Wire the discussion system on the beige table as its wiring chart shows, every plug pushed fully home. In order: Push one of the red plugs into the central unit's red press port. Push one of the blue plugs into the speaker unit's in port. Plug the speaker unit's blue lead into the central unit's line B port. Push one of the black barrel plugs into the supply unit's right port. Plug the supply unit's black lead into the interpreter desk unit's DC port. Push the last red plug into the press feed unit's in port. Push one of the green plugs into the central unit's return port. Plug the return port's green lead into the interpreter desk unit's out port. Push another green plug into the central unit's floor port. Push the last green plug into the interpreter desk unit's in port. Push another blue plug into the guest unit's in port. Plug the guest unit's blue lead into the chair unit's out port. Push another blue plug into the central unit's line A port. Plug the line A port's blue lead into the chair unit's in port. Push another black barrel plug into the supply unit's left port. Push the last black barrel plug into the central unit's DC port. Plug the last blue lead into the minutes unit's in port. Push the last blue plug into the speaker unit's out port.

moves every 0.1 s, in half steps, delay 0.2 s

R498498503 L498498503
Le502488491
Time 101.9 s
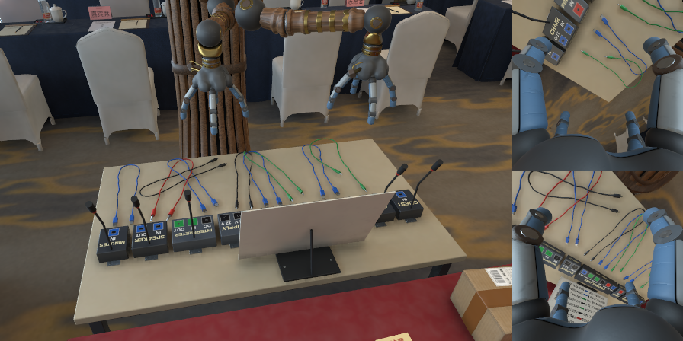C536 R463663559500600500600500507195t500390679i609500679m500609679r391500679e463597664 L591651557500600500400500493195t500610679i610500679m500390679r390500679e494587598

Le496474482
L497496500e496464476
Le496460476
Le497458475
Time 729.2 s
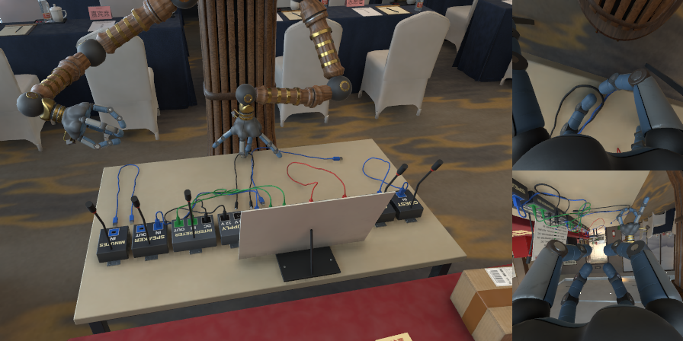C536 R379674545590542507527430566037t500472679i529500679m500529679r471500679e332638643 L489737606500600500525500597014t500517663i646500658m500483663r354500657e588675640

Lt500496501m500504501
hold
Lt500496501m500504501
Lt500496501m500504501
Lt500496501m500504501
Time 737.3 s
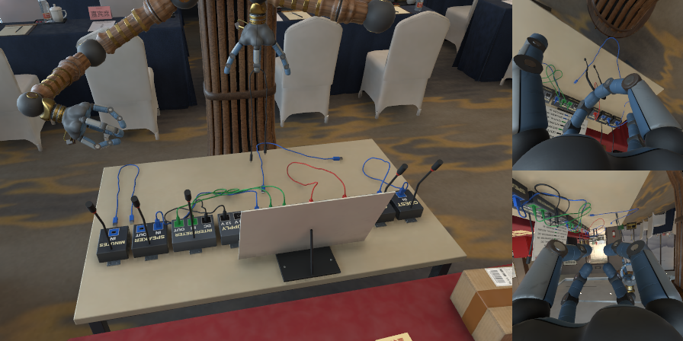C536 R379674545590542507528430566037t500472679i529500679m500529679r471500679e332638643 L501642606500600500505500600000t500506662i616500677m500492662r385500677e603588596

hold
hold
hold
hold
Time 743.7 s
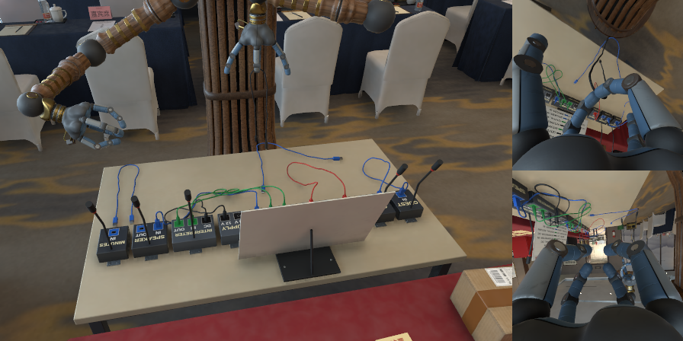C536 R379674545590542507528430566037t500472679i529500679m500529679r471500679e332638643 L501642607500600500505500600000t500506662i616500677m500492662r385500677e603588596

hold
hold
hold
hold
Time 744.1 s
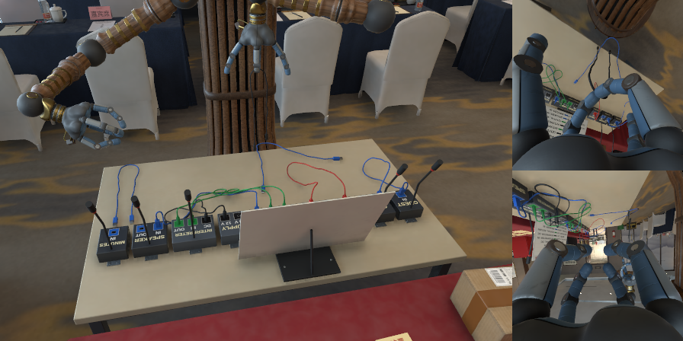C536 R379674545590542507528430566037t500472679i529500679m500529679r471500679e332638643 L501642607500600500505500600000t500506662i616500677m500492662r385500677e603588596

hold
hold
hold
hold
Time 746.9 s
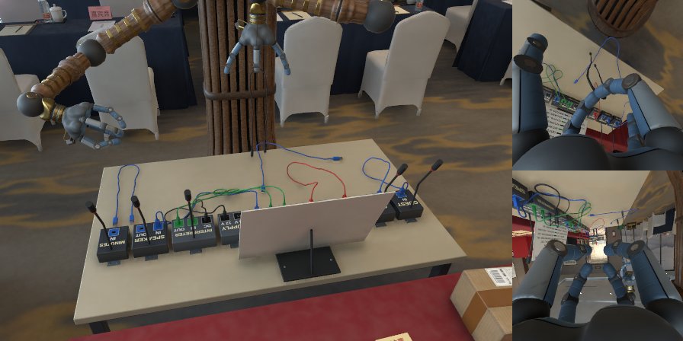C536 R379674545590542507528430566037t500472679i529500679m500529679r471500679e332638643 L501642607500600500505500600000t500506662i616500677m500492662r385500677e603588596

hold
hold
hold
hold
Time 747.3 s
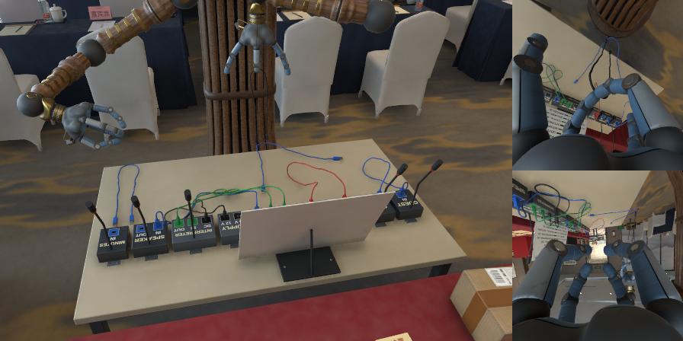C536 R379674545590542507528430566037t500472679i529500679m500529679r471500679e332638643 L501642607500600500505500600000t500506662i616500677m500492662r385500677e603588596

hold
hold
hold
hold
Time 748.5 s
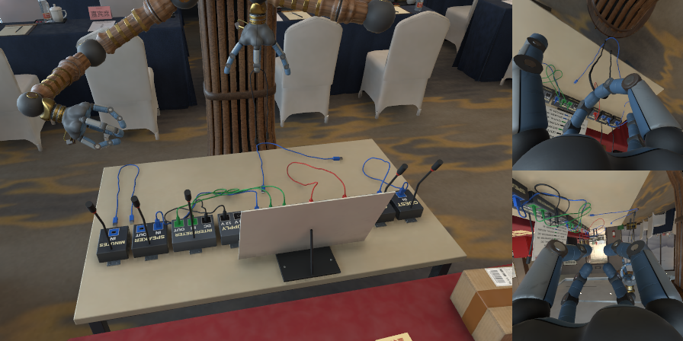C536 R379674545590542507528430566037t500472679i529500679m500529679r471500679e332638643 L501642607500600500505500600000t500506662i616500677m500492662r385500677e603588596

hold
hold
hold
hold
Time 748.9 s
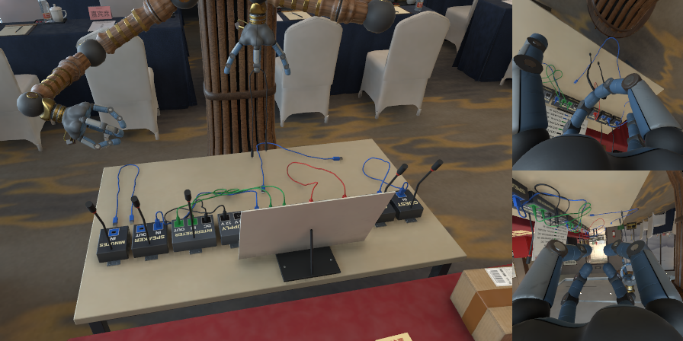C536 R379674545590542507528430566037t500472679i529500679m500529679r471500679e332638643 L501642607500600500505500600000t500506662i616500677m500492662r385500677e603588596

hold
hold
hold
hold
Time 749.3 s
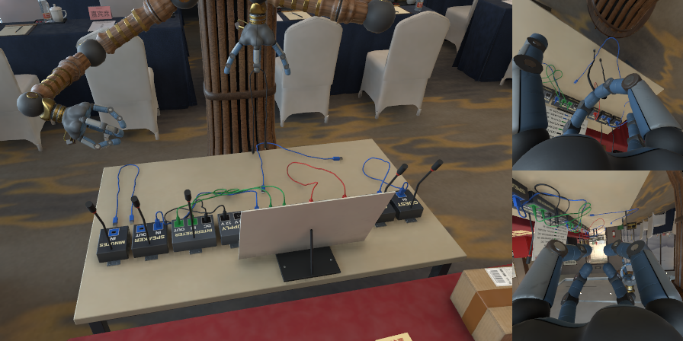C536 R379674545590542507528430566037t500472679i529500679m500529679r471500679e332638643 L501642607500600500505500600000t500506662i616500677m500492662r385500677e603588596

hold
hold
hold
hold
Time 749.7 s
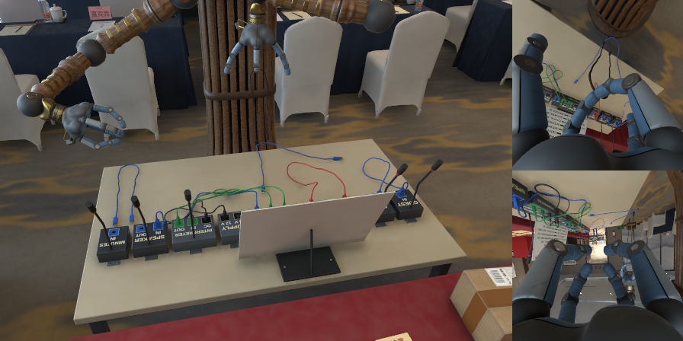C536 R379674545590542507528430566037t500472679i529500679m500529679r471500679e332638643 L501642607500600500505500600000t500506662i616500677m500492662r385500677e603588596

hold
hold
hold
hold
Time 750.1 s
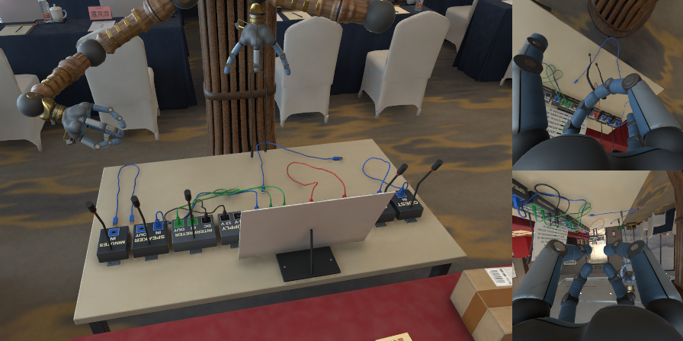C536 R379674545590542507528430566037t500472679i529500679m500529679r471500679e332638643 L501642607500600500505500600000t500506662i616500677m500492662r385500677e603588596

hold
hold
hold
hold
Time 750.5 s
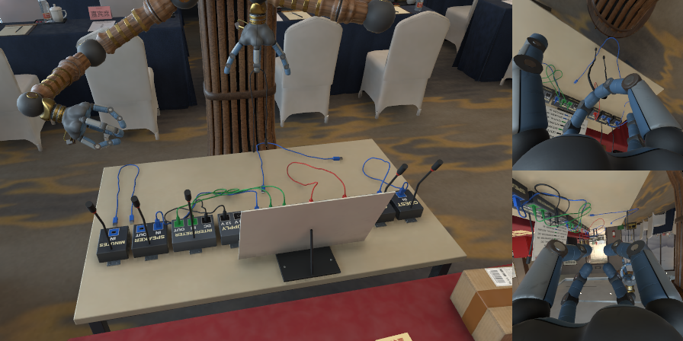C536 R379674545590542507528430566037t500472679i529500679m500529679r471500679e332638643 L501642607500600500505500600000t500506662i616500677m500492662r385500677e603588596

hold
hold
hold
hold
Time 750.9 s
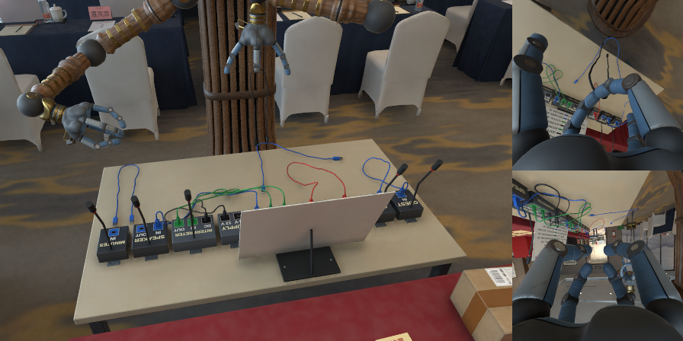C536 R379674545590542507528430566037t500472679i529500679m500529679r471500679e332638643 L501642607500600500505500600000t500506662i616500677m500492662r385500677e603588596

hold
hold
hold
hold
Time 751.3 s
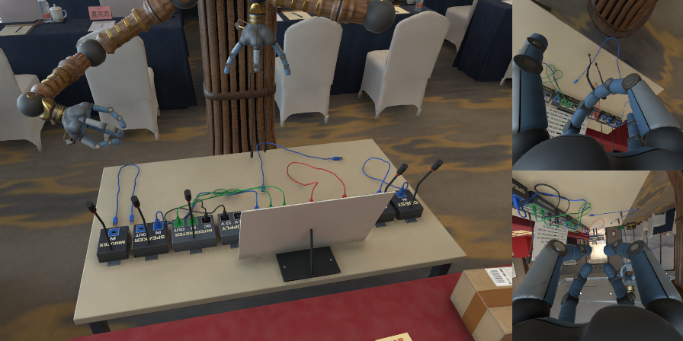C536 R379674545590542507528430566037t500472679i529500679m500529679r471500679e332638643 L501642607500600500505500600000t500506662i616500677m500492662r385500677e603588596

hold
hold
hold
hold
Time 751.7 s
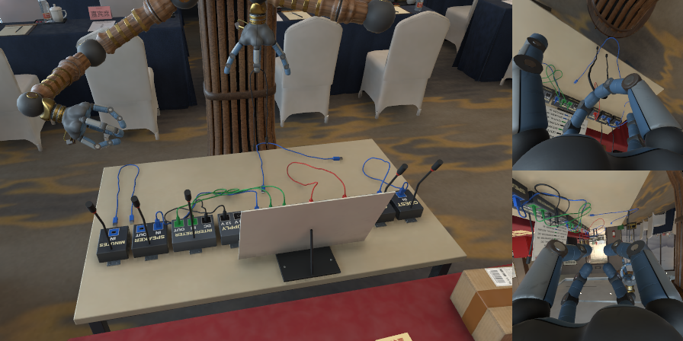C536 R379674545590542507528430566037t500472679i529500679m500529679r471500679e332638643 L501642607500600500505500600000t500506662i616500677m500492662r385500677e603588596

hold
hold
hold
hold
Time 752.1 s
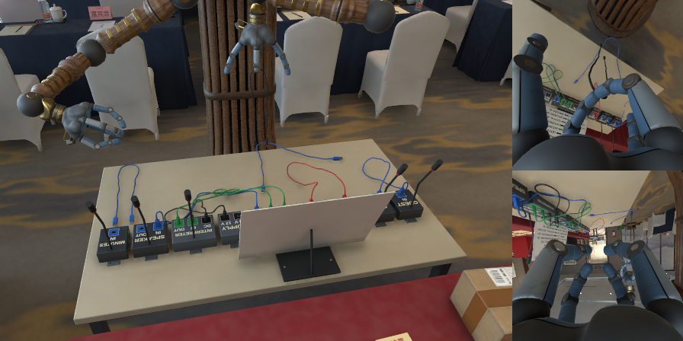C536 R379674545590542507528430566037t500472679i529500679m500529679r471500679e332638643 L501642607500600500505500600000t500506662i616500677m500492662r385500677e603588596

hold
hold
hold
hold
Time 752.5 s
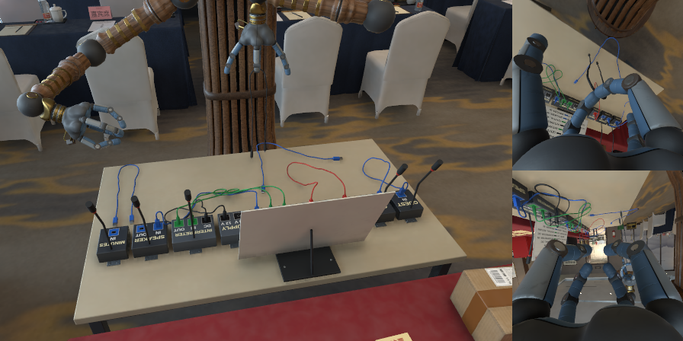C536 R379674545590542507528430566037t500472679i529500679m500529679r471500679e332638643 L501642607500600500505500600000t500506662i616500677m500492662r385500677e603588596

hold
hold
hold
hold
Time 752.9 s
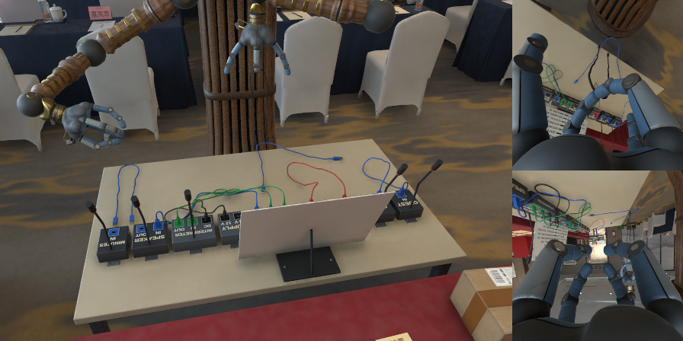C536 R379674545590542507528430566037t500472679i529500679m500529679r471500679e332638643 L501642607500600500505500600000t500506662i616500677m500492662r385500677e603588596

hold
hold
hold
hold
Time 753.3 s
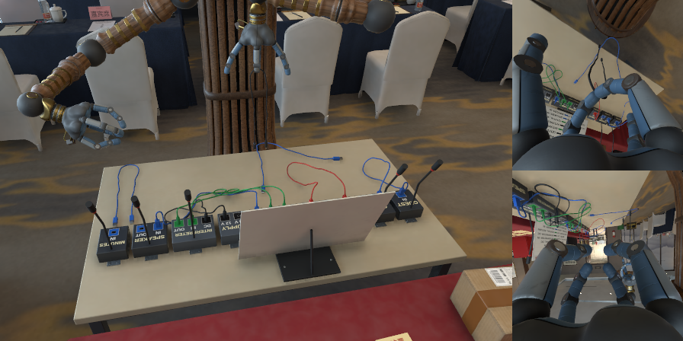C536 R379674545590542507528430566037t500472679i529500679m500529679r471500679e332638643 L501642607500600500505500600000t500506662i616500677m500492662r385500677e603588596

hold
hold
hold
hold
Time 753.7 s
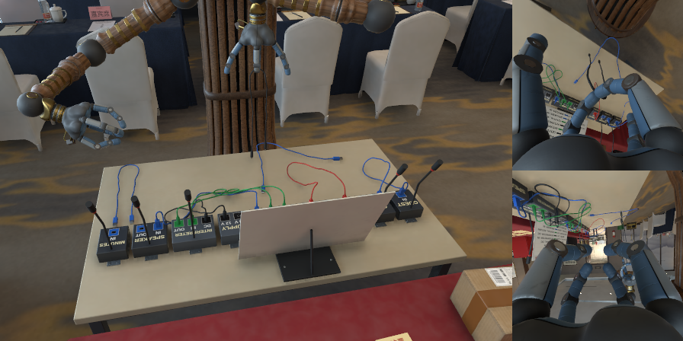C536 R379674545590542507528430566037t500472679i529500679m500529679r471500679e332638643 L501642607500600500505500600000t500506662i616500677m500492662r385500677e603588596

hold
hold
hold
hold
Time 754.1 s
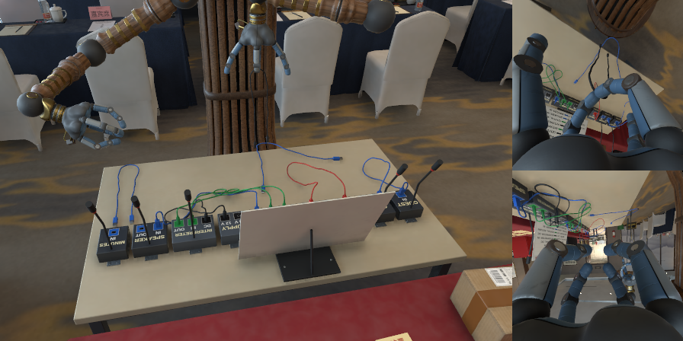C536 R379674545590542507528430566037t500472679i529500679m500529679r471500679e332638643 L501642607500600500505500600000t500506662i616500677m500492662r385500677e603588596

hold
hold
hold
hold
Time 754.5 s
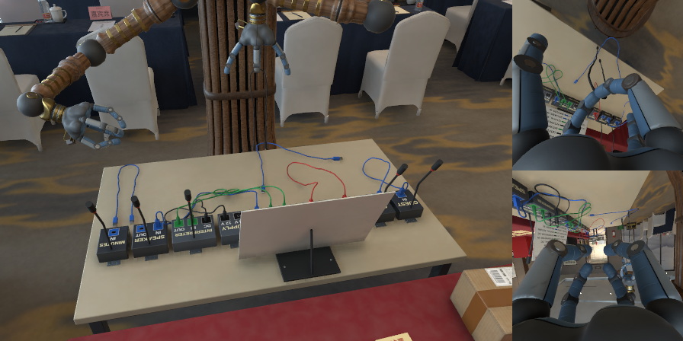C536 R379674545590542507528430566037t500472679i529500679m500529679r471500679e332638643 L501642607500600500505500600000t500506662i616500677m500492662r385500677e603588596

hold
hold
hold
hold
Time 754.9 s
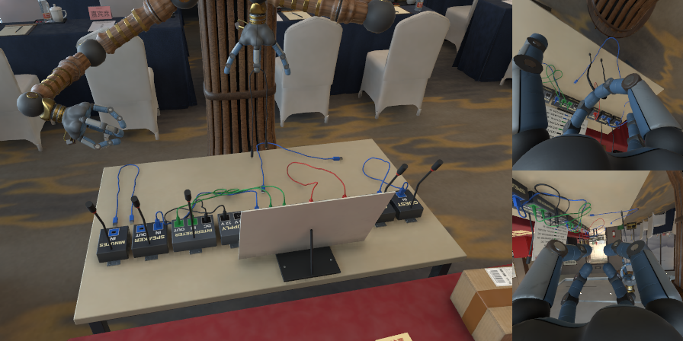C536 R379674545590542507528430566037t500472679i529500679m500529679r471500679e332638643 L501642607500600500505500600000t500506662i616500677m500492662r385500677e603588596

hold
hold
hold
hold
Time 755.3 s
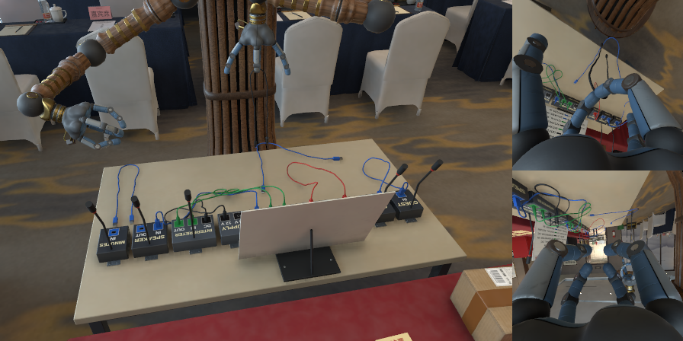C536 R379674545590542507528430566037t500472679i529500679m500529679r471500679e332638643 L501642607500600500505500600000t500506662i616500677m500492662r385500677e603588596

hold
hold
hold
hold
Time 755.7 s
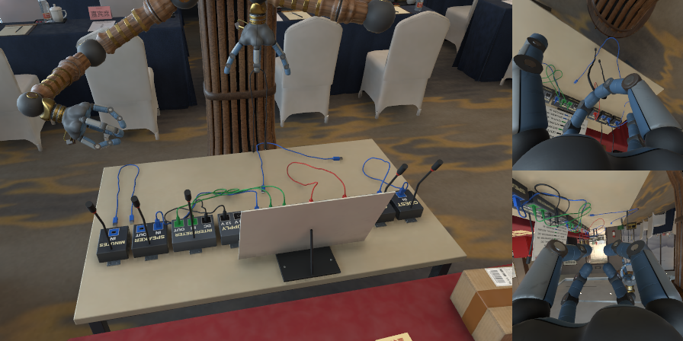C536 R379674545590542507528430566037t500472679i529500679m500529679r471500679e332638643 L501642607500600500505500600000t500506662i616500677m500492662r385500677e603588596

hold
hold
hold
hold
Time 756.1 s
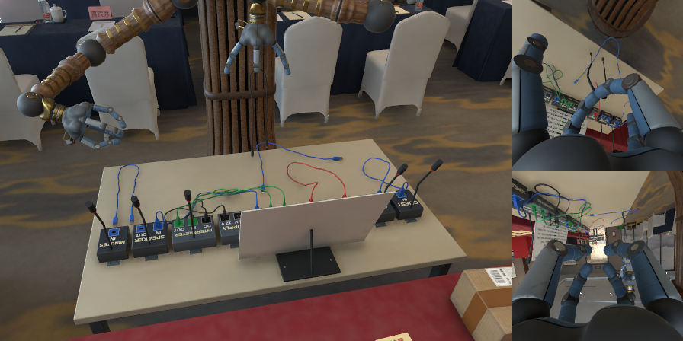C536 R379674545590542507528430566037t500472679i529500679m500529679r471500679e332638643 L501642607500600500505500600000t500506662i616500677m500492662r385500677e603588596

hold
hold
hold
hold
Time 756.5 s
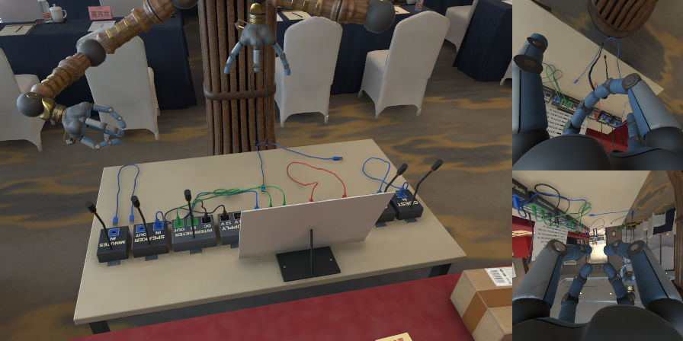C536 R379674545590542507528430566037t500472679i529500679m500529679r471500679e332638643 L501642607500600500505500600000t500506662i616500677m500492662r385500677e603588596

hold
hold
hold
hold
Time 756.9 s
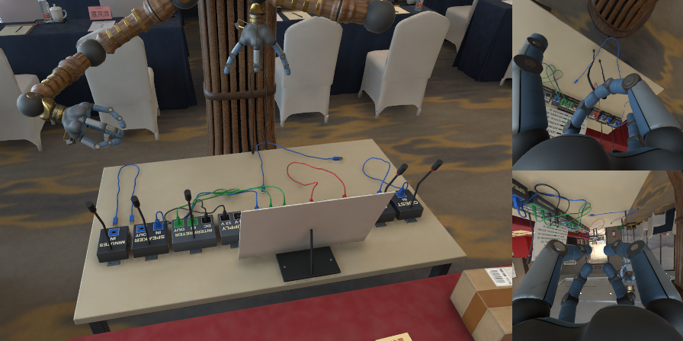C536 R379674545590542507528430566037t500472679i529500679m500529679r471500679e332638643 L501642607500600500505500600000t500506662i616500677m500492662r385500677e603588596

hold
hold
hold
hold
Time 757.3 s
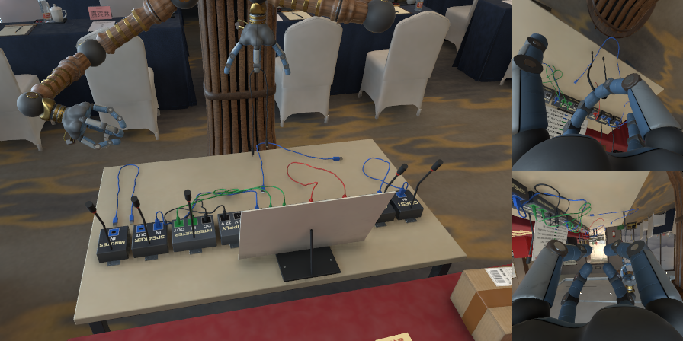C536 R379674545590542507528430566037t500472679i529500679m500529679r471500679e332638643 L501642607500600500505500600000t500506662i616500677m500492662r385500677e603588596

hold
hold
hold
hold
